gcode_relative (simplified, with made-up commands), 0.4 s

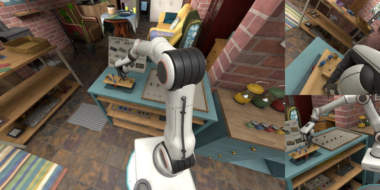R 643 247 119, 3 5 -100, 36 93 5, 0, tips 21 56 177, 24 72 178, 9 62 99, -14 58 88, -30 56 80. Base. Head -6 51. Camera 16 149 645, 62 -6 -78, -10 -100 0

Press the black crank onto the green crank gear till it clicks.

G91 G1 X1.0 Y0.3 Z22.6
M100 (thumb) -0.1 -3.8 0.7
M100 (index) -0.9 4.1 0.8
